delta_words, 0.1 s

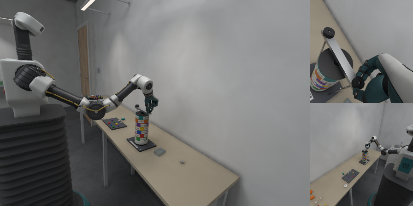R -19 318 970, 0 100 0, 40 0 92, 23, tips 15 28 124, 23 66 125, 6 65 124, -10 40 65, -21 39 59. Base. Camera 609, 2 26 97, 100 -7 0

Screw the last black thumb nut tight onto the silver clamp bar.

R right 1 cw 2 close 17t503530488i498487495m499489495r500500497l501501497 B500500500
